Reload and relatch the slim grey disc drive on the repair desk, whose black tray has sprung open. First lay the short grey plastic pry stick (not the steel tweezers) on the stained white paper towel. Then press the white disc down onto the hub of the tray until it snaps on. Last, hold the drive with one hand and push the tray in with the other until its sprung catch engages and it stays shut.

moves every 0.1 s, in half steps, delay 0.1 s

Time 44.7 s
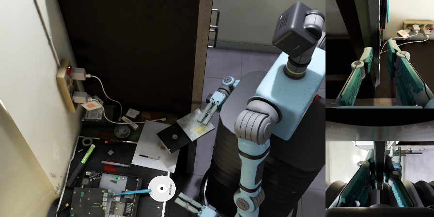C556 R543870475445500417501600500011e619839496 L518892396417499556501400499025e574834378

L487500509
L473498518499498498500
L465498524
L467498523
L480500514
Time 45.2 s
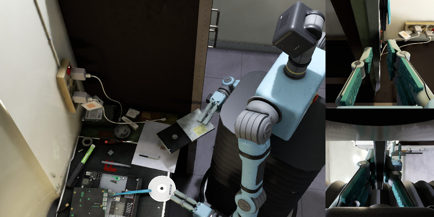C556 R543869475445500417501600500011e619839496 L512891400417500556500400500025e575834377

L493500504
hold
hold
L500500500500500500475
L500500500
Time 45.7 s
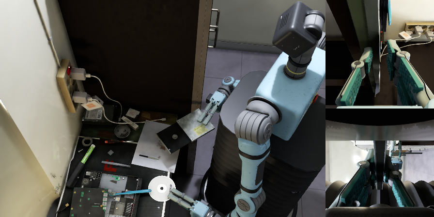C556 R543869475445500417501600500011e619839496 L511891401417500556500400500025e575834377

hold
hold
hold
hold
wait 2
L508492502500504500500
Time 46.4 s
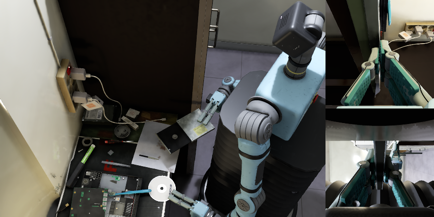C556 R543870475445500417501600500011e619839496 L510891401417500556500400500000e574834377

L517484504500508500500
L534482511500516500500
L547480516502522500500
L539464516501520502500
L524442512501514502500
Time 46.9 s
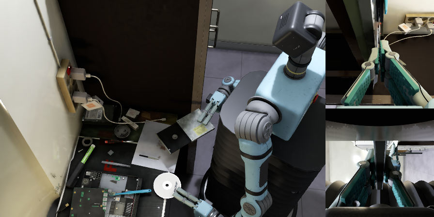C556 R543869475445500417501600500011e619839496 L517888403422501563499400500000e580831372

L513428507
L511420507501504502500
L509420506501504502500
L508422510501506502500
L509434523501508504500
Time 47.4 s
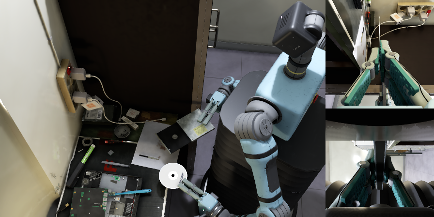C556 R543869475445500417500600499011e619839496 L520871405427502568499400501000e589817356

L509448539500512506500
L507470562498520508500
L505490578496526507500
L500500582494526507500
L497506578492524506500
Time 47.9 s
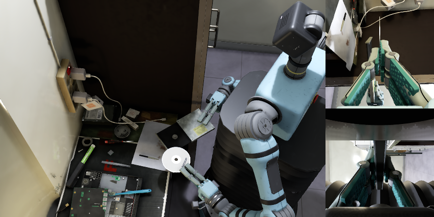C556 R543869475444500417501600500011e619839496 L522861418436500577503400503000e589813353

L490510565
L484514554498508501500
L480516545498504500500
L479516540
L486510523
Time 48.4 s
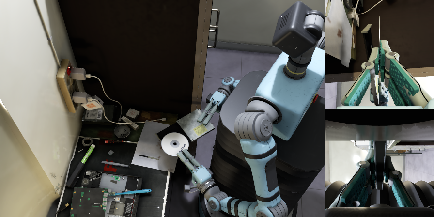C556 R543869475444500417501600500011e619839496 L519863434445500584507400505000e587822361

L494504509
hold
hold
L503506505
L503512511
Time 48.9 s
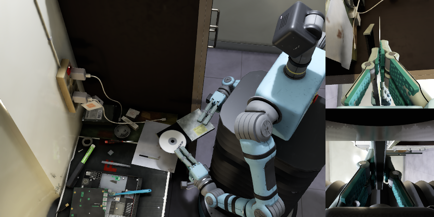C556 R543869475445500417501600500011e619839496 L517865437446501584506400506000e586824364

L505514514
L505514512500502500500
L508508508
L511504507
L513500507
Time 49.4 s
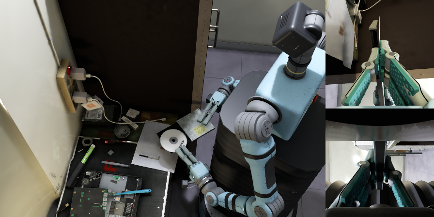C556 R543870475445500417501600500011e619839496 L519868439446501584507400505000e587826367

L515500508
L515500508
L513500507
L507502506504500493500
L501504502507500487500
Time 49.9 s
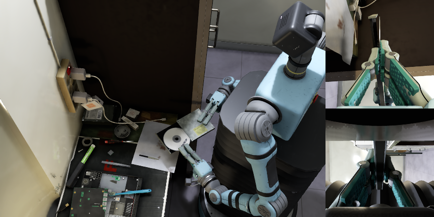C556 R543869475445500417501600500011e619839496 L522868441446501584507400505000e590826369

L498504500507500489500
L497502497
L499500498
hold
hold
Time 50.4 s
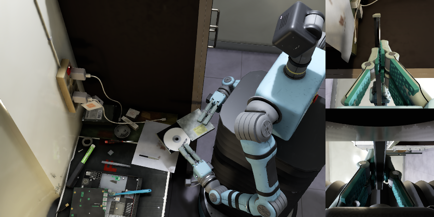C556 R543870475445500417501600500011e619839496 L522869441446501584500400502000e590827369

L500500500500500500510
L500500500500500500507
hold
hold
hold
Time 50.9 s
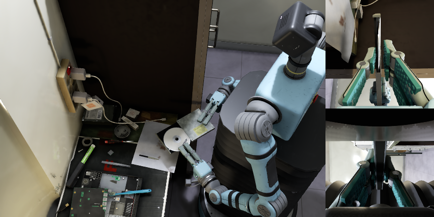C556 R543870475445500417501600500011e619839496 L522869441446501584500400502013e590827369

hold
L506500491
L510500484
L513500481502500499500
L513500481
L512510485
L506520491
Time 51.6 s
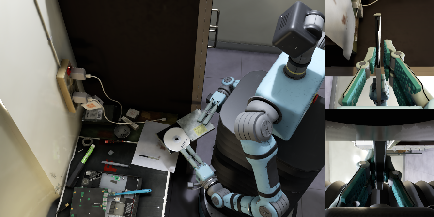C556 R543870475445500417501600500011e619839496 L524869438446501584500400501013e591825367

L500518500
L496508507
L493502511
L492500515
L492500515
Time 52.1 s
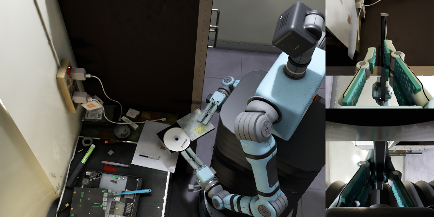C556 R543870475445500417501600500011e619839496 L524872438446500584500400500013e590827369

L492500515
L490500514
L490500514
L494498509
hold
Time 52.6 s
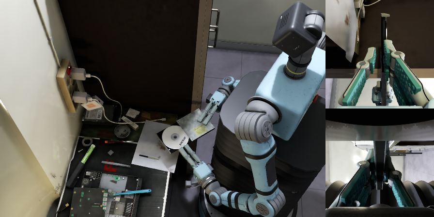C556 R543870475444500417501600500011e619839496 L522872441446500584500400500013e589828372

hold
hold
L503498497
L506496491500500500507
L506494491
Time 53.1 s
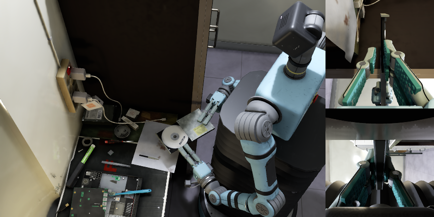C556 R543870475444500417501600499011e619839496 L522871441446501584500400501013e589828371

L503490497500502500508
L500492502
L497494505500500500500
L492496515
L486498523
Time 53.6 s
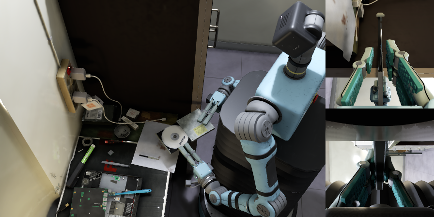C556 R543870475445500417501600500011e619839496 L522870441446501584500400501022e590827370

L482500530
L479500536
L476500539
L476500537
L486500523
